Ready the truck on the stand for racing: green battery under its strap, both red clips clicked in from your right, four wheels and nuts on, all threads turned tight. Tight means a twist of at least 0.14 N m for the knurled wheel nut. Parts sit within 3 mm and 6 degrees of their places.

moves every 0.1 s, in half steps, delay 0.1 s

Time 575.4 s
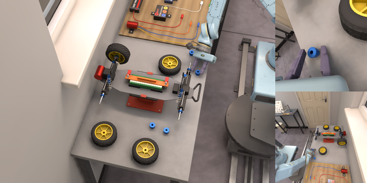C556 R563823491461554425426530561037e610727565

R510486521
R521470542e550476525
R526464548e557468522
R521466545502498501497e549460505
R508470524517488511500e530452479
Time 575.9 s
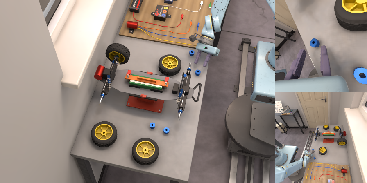C556 R567817499461554426426530561037e618722568

R492476505534478522500e512448455
R480476490546470529500e499442435
R476474485552464531500e496438421
R476474482551460528500
R477478483550456525500
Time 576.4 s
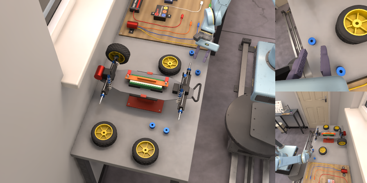C556 R564810499464570439410492543034e622707556

R482480484551454523500
R485484486551454521500
R490488486547452516500
R493490486546450513500
R500494486546448510500
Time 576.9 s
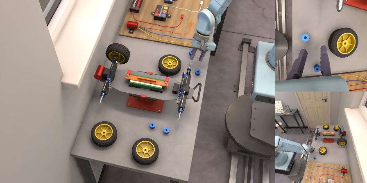C556 R560805495472588461407466490034e621694529

R503500488545448507500
R506506487544444502500
R510510485543444499500
R516516482542444498500
R521522478539442494500
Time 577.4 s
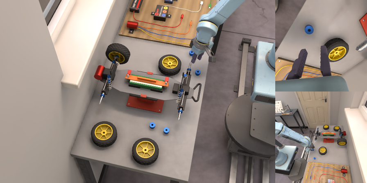C556 R561806492481597488429478433034e620691504

R523526472534448491500
R519526470527460491500
R513518480516476494500
R504508493507492497500
hold
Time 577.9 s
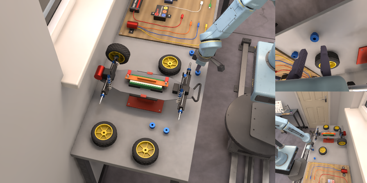C556 R566811486489599506458500409034e618693488

hold
R500526500
R501548498500502500500
R501546498
R503530499
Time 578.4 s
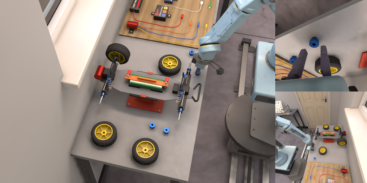C556 R566818485489599506457501410034e615696486

R502522501
R499522502499500502484
R500514504
R503504507
hold
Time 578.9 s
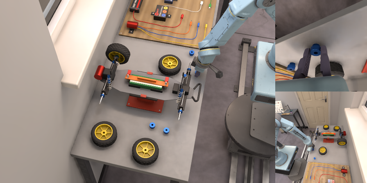C556 R566823486488599506457500410024e610700485

R502500501
R500500500500500500492
hold
R500498500
R500488500
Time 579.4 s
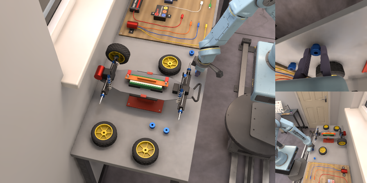C556 R567823486488599506457500410023e610699485

R500474500
R497452505
R490430512
R473416528
R454408542
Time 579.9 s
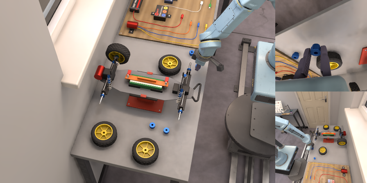C556 R565811488488599506457500410023e617694488

R436416552497500501500
R423426553492502502500
R411442550479502508500
R407452542464502515500
R400458538455504519500
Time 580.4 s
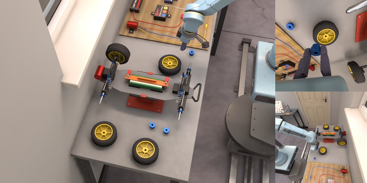C556 R545791501484599495456488411023e620691501

R397464531450504518500
R391472525444504517500
R383476523439504518500
R380484516436504518500
R382488510433504519500
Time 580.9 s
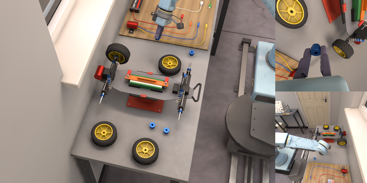C556 R516782509469581450459441431023e607703526

R386496508433502516500
R396504503436500514500
R408512496440500512500
R422520495447500509500
R438526493452498508500
